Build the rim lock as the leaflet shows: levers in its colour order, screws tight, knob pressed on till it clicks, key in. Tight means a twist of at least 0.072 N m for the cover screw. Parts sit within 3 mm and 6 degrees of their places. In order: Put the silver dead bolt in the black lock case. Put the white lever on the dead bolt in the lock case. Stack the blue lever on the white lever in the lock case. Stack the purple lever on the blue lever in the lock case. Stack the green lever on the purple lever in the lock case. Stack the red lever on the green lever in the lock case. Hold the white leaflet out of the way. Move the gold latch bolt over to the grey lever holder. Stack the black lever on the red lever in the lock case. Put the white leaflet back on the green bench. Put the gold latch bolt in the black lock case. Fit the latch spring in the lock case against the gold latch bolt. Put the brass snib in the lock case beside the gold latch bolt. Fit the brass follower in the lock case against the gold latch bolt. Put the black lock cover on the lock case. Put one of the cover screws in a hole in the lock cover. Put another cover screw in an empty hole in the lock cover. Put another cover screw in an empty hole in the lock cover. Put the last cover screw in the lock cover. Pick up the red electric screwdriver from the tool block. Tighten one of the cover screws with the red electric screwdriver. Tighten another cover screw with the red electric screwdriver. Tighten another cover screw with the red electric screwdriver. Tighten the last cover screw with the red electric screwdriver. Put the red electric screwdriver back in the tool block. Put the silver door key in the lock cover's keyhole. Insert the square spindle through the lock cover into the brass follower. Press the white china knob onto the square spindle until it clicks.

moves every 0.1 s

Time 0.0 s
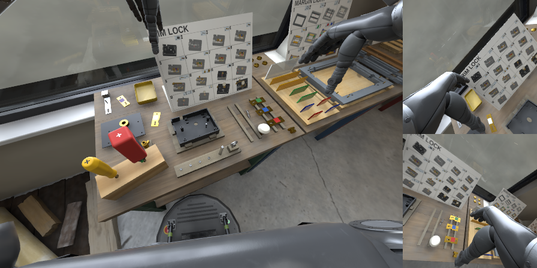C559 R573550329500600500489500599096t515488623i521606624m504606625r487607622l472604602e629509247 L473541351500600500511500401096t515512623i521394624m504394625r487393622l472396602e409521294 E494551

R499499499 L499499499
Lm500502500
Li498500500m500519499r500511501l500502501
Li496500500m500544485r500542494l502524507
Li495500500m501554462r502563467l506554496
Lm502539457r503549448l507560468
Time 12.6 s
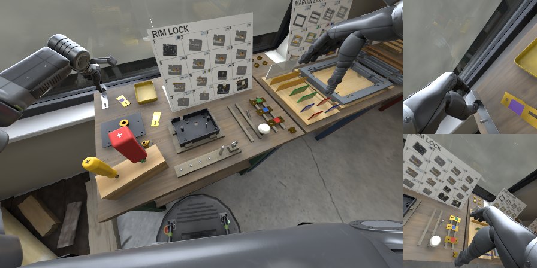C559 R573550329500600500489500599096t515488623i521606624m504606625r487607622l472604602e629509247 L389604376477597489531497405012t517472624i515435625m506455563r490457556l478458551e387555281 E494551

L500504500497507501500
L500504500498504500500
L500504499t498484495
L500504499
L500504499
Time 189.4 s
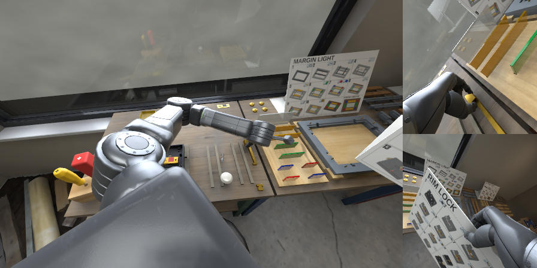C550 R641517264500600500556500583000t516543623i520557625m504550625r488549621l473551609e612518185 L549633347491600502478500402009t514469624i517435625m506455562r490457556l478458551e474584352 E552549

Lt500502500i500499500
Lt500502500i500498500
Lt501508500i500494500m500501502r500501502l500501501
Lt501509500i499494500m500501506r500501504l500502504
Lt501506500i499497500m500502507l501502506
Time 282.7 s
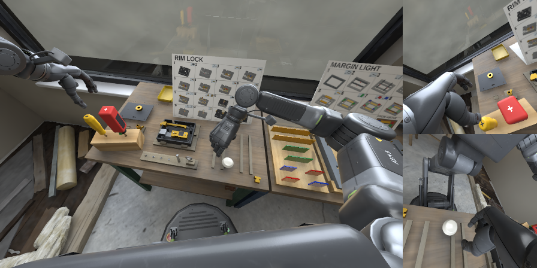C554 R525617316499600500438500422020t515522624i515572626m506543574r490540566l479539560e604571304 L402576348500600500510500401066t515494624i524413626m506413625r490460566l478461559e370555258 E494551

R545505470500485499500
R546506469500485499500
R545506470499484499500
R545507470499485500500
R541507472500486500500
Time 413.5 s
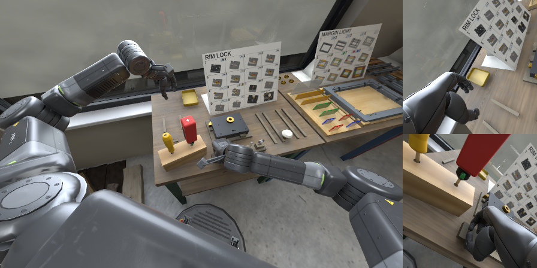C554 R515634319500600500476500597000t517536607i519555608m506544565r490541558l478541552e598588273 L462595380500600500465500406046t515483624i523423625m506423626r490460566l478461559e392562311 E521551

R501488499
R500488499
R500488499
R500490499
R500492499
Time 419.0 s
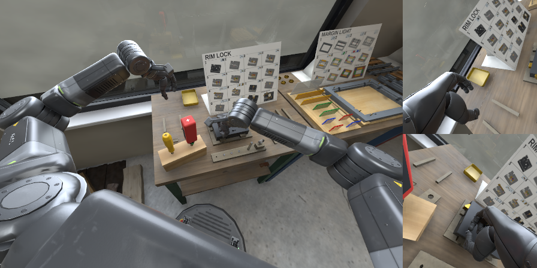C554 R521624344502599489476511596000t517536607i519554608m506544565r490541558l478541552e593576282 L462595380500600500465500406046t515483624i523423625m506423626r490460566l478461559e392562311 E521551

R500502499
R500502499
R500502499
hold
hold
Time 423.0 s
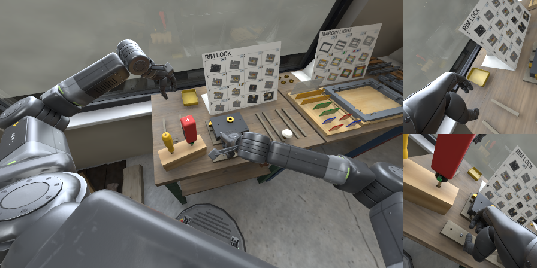C554 R523625322500600500476500597004t517533606i518561608m507543574r490540566l479539559e605580272 L462594380500600500465500406046t515483624i523423625m506423626r490460566l478461559e392562311 E521551

R501508497
R501504498
hold
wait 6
R500500499t500497500i500502499
R500502499
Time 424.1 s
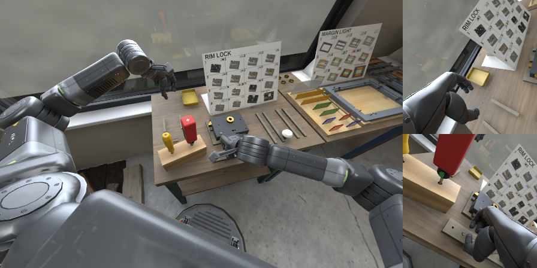C554 R523627321500600500476500597006t517532606i518562608m507543574r490540566l479539559e605582271 L462594380500600500465500406046t515483624i523423625m506423626r490460566l478461559e392562311 E521551

R500503498t500498500i500502500
R500504498
R500505499
R500506499
R501505499
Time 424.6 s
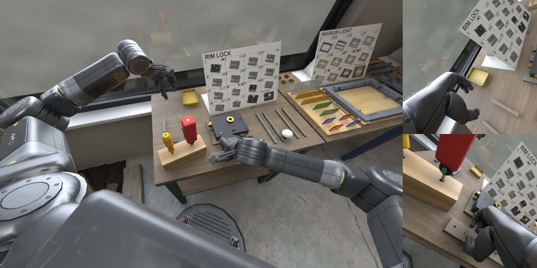C554 R523630321500600500476500597008t517531606i518564608m507543574r490540566l479539559e605583270 L462594380500600500465500406046t515483624i523423625m506423626r490460566l478461559e392562311 E521551

R501505499
R501505499
R500506498
R500505499
R500505499
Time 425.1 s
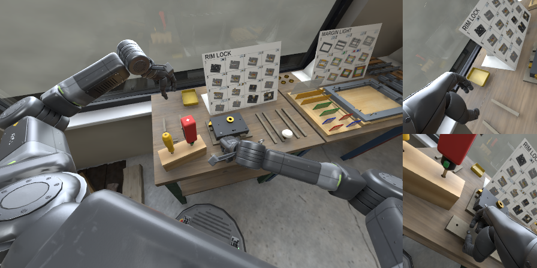C554 R523633321500600500476500597008t517531606i518564608m507543574r490540566l479539559e604585269 L462594380500600500465500406046t515483624i523423625m506423626r490460566l478461559e392562311 E521551

R501505499
R501505499
R501504499
R501499499
hold
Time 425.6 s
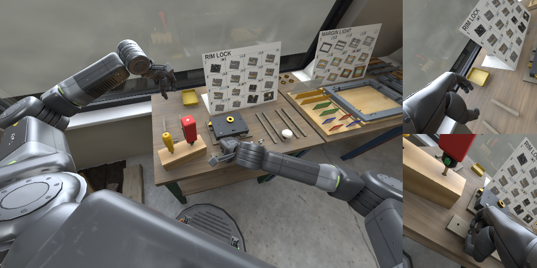C554 R523634321500600500476500597008t517531606i518563608m507543574r490540566l479539559e604586269 L462594380500600500465500406046t515483624i523423625m506423626r490460566l478461559e392562311 E521551

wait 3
Ri499501501
Rt500501500i499499500
Rt500505500i500495500
hold
Ri500495500
Ri500495500
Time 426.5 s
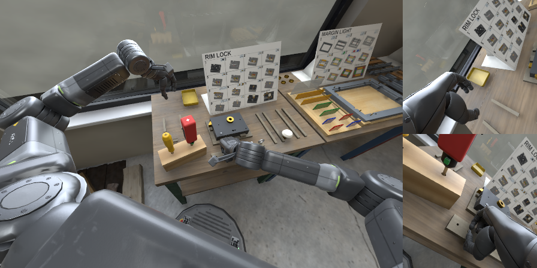C554 R523634321500600500476500597001t517535606i518559608m507543574r490540566l479539559e604586269 L462594380500600500465500406046t515483624i523423625m506423626r490460566l478461559e392562311 E521551

R500499498t500501500
Rt500502500i500495500
Rt500503500i500501500
Rt500499500i500499500
Rt501501498i501497498m500500499r500500499l500500499
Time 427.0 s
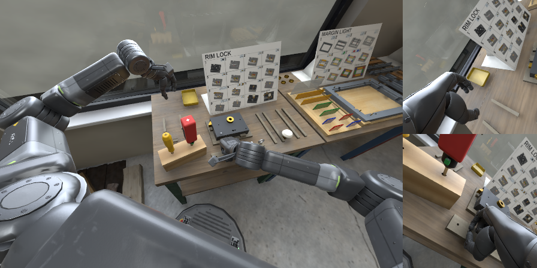C554 R523634321500600500476500597000t517536606i518556608m507543574r490540566l479539559e604586269 L462594380500600500465500406046t515483624i523423625m506423626r490460566l478461559e392562311 E521551

Rt501502498i501495498m500500497r500500497l500500497
hold
Rm500500497r500500497l501500497
Rm500500497r500500497
Rm500500497r500500497l500501498
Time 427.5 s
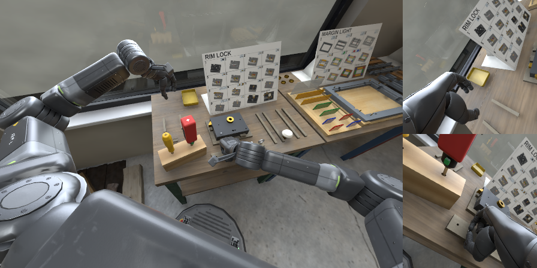C554 R523634321500600500476500597000t518536606i519556608m507543569r490540561l479539555e604586269 L462594380500600500465500406046t515483624i523423625m506423626r490460566l478461559e392562311 E521551

Rm500500497r500500497l500501498
hold
R500500499m500500497r500501498l500501498
R500499499
R500497499
R500494499m500501499r499501499
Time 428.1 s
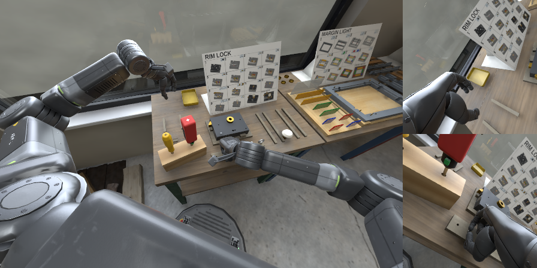C554 R523634321500600500476500597000t518536606i519555608m507544565r491541558l479541552e604586269 L462594380500600500465500406046t515483624i523423625m506423626r490460566l478461559e392562311 E521551

R501491499
R501489499
R501489499
R500489499
R500489500
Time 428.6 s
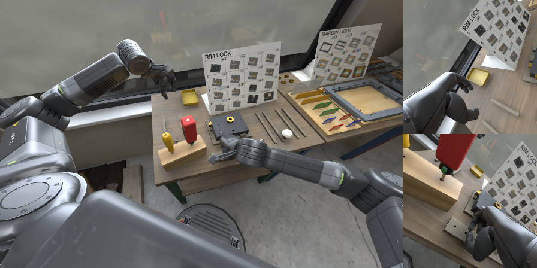C554 R523630321500600500476500597000t518536606i519555608m507544565r490542558l478541552e604584270 L462594380500600500465500406046t515483624i523423625m506423626r490460566l478461559e392562311 E521551

R500491500
R501494499
R501496498
hold
hold
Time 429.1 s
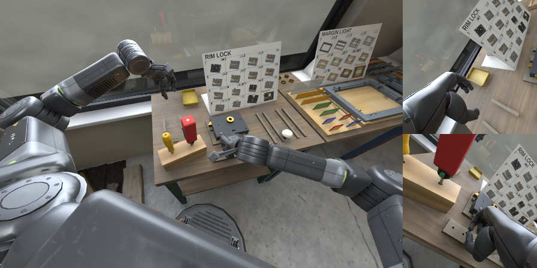C554 R523627321500600500476500597000t518536606i519555608m507544565r490542558l478541552e605583270 L462594380500600500465500406046t515483624i523423625m506423626r490460566l478461559e392562311 E521551

hold
hold
Rt500504498r500501500
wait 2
R502494496499500500500
R504489492498500501500
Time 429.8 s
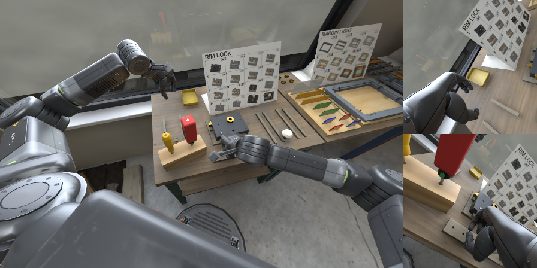C554 R524626320500600499476501597000t517536606i519555608m507544565r490542558l478541552e605583270 L462594380500600500465500406046t515483624i523423625m506423626r490460566l478461559e392562311 E521551

R506482493497500503500
R507479497495500504500
R505481511493500505500e503484505
R502485526492500505500
R498491543492500505500
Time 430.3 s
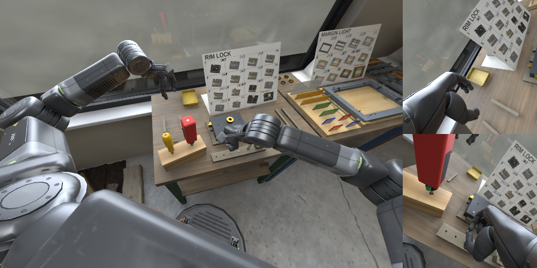C554 R525618326492599488476510596000t517536606i519555608m507544565r490542558l478541552e607577272 L462595381500600500465500406046t515483624i523423625m506423626r490460566l478461559e392562311 E521551

R495497552493500505500
R492499557495500504500
R492499554496500503500
R492500547498500502500
R494503538499500502500
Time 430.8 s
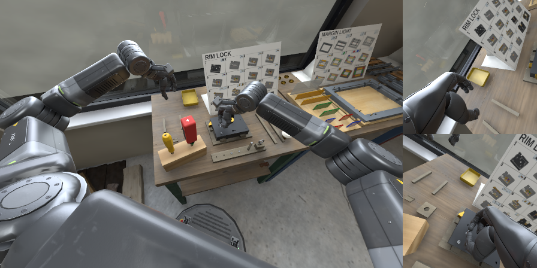C554 R521618353487597479474517595000t517536606i519555608m507544565r490542558l478541552e592574284 L462595380500600500465500406046t515483624i523423625m506423626r490460566l478461559e392562311 E521551

R496506524500500501500
R499507513
R500506505
R500504501
hold
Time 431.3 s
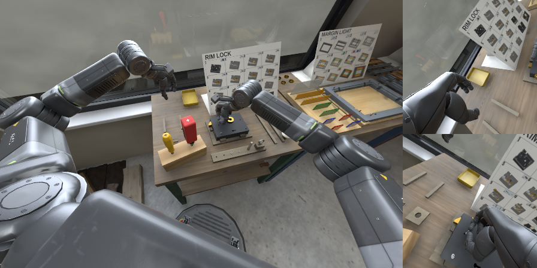C554 R520621359486597479474517595000t517536606i519555608m507544565r490542558l478541552e586574287 L463595380500600500465500406046t515483624i523423625m506423626r490460566l478461559e392562311 E521551

hold
R501499499
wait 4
R500500498
R500502497500500501500
R500504496
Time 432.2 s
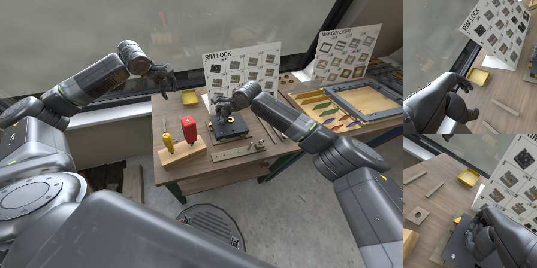C554 R520622358486597479474517595000t517536606i519555608m507544565r490542558l478541552e586575286 L462595380500600500465500406046t515483624i523423625m506423626r490460566l478461559e392562311 E521551

R500503497
R500502498
R500501499e501498501
hold
R501500499
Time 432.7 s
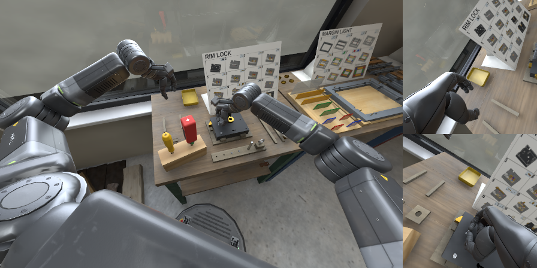C554 R520623358486597479474517595000t517536606i519555608m507544565r490542558l478541552e587575286 L462594380500600500465500406046t515483624i523423625m506423626r490460566l478461559e392562311 E521551

R501500499
R501500499502501500500
R501499499503501499500
R500499499505500497500
R500499498507500495500
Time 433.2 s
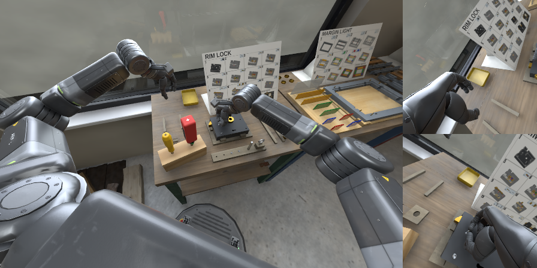C554 R520623358487598483475514596000t517536606i519555608m507544565r490542558l478541552e587575286 L462594380500600500465500406046t515483624i523423625m506423626r490460566l478461559e392562311 E521551

R499499497508500495500
R500499497509500494500
R500500497510500494500
R499500497509500494500
R499501497506500496500
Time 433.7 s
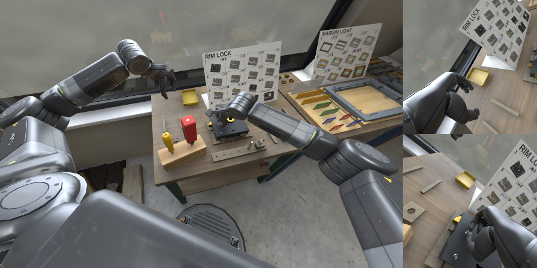C554 R520623358497600499476500597000t517536606i519555608m507544565r490542558l478541552e589576285 L462594380500600500465500406046t515483624i523423625m506423626r490460566l478461559e392562311 E521551

hold
R500503498
R501504498
R501499499500500500500
hold
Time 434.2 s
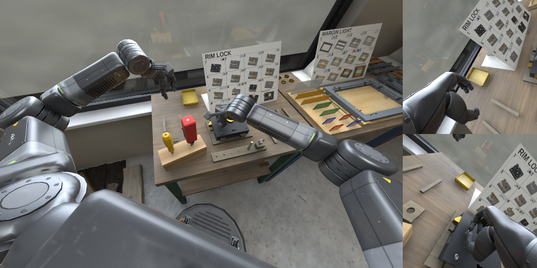C554 R520623358499600501476498597000t517536605i519555608m507544565r490542558l478541552e589576285 L462594380500600500465500406046t515483624i523423625m506423626r490460566l478461559e392562311 E521551

hold
hold
R500499498
hold
hold
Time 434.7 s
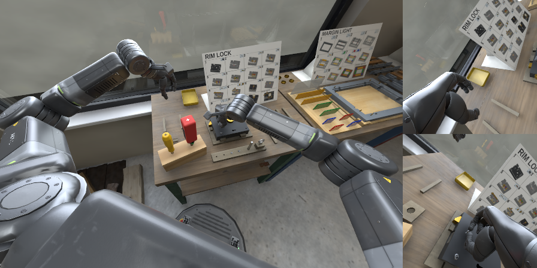C554 R520623358499600501476499597000t517536606i519555608m507544565r490542558l478541552e589576284 L462594380500600500465500406046t515483624i523423625m506423626r490460566l478461559e392562311 E521551

R501498499
R501497499
hold
R501497499
hold
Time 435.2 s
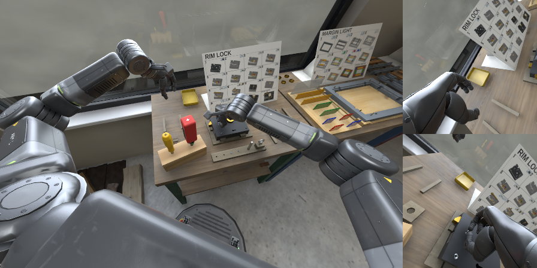C554 R520623358499600501476499597000t517536606i519555608m507544565r490542558l478541552e589576284 L462594380500600500465500406046t515483624i523423625m506423626r490460566l478461559e392562311 E521551

hold
hold
hold
hold
hold
hold
R500499500
R500500500
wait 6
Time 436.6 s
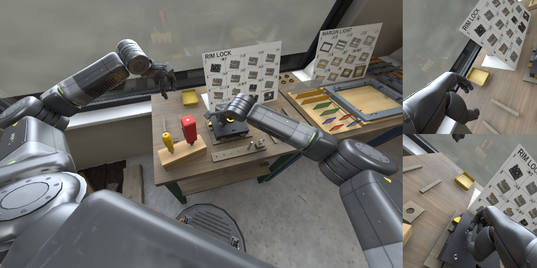C554 R520623358499600501476499597000t517536606i519555608m507544565r490542558l478541552e589576284 L462594380500600500465500406046t515483624i523423625m506423626r490460566l478461559e392562311 E521551

Rt502504498
hold
hold
hold
hold
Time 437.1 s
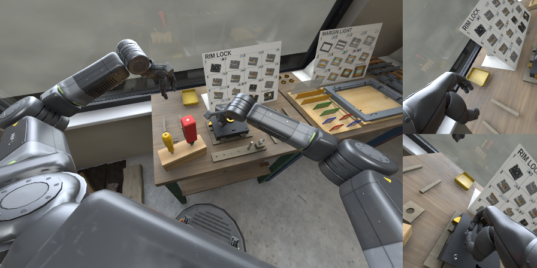C554 R520623358499600501476499597000t519536606i519555608m507544565r490542558l478541552e589576284 L462594380500600500465500406046t515483624i523423625m506423626r490460566l478461559e392562311 E521551

R500500499
hold
R500501499
hold
R501501499
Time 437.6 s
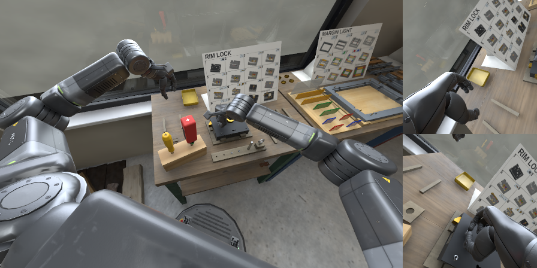C554 R520623358499600501476498597000t519536605i519555608m507544565r490542558l478541552e589576285 L462594380500600500465500406046t515483624i523423625m506423626r490460566l478461559e392562311 E521551

R501502498
R501499499
hold
hold
hold
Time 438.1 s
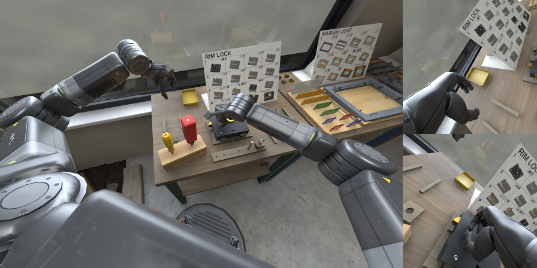C554 R520623358499600501476499597000t519536605i519555608m507544565r490542558l478541552e589576284 L462594380500600500465500406046t515483624i523423625m506423626r490460566l478461559e392562311 E521551

hold
hold
Rt499503499
Rt499502500i500497499m500500501r500500501l500500501
R501499499m500500502
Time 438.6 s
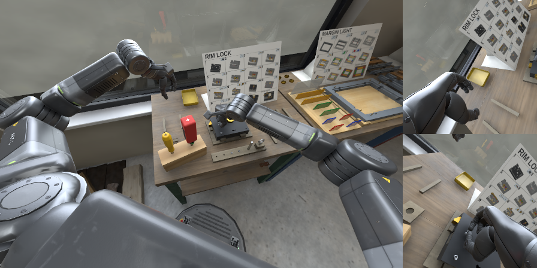C554 R520623358499600501476499597000t518536606i519555608m507544565r490542558l478541553e589576284 L462594380500600500465500406046t515483624i523423625m506423626r490460566l478461559e392562311 E521551

Rr500499502l500499502
R501499500t500502499m500500502
hold
hold
hold
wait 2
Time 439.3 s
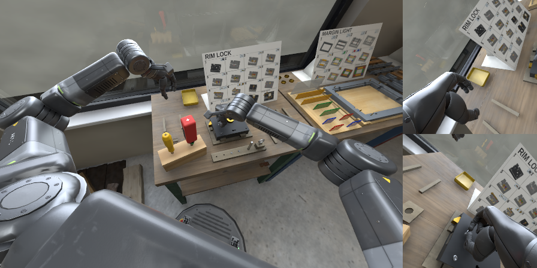C554 R520623358499600501476499597000t518536606i519555608m507544567r490541560l478540554e589576284 L462594380500600500465500406046t515483624i523423625m506423626r490460566l478461559e392562311 E521551

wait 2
R501499498
hold
R501499497
R500499497
hold
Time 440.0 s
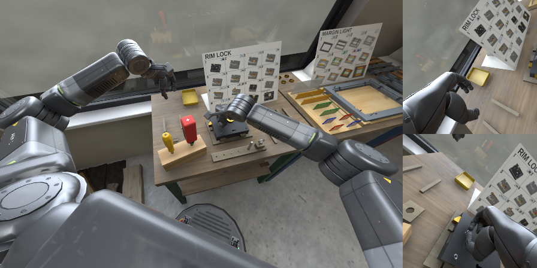C554 R520623358499600501476499597000t518536606i519555608m507544567r490541560l478540554e589576284 L462594380500600500465500406046t515483624i523423625m506423626r490460566l478461559e392562311 E521551

R500499498
hold
hold
R501497499
R501496499
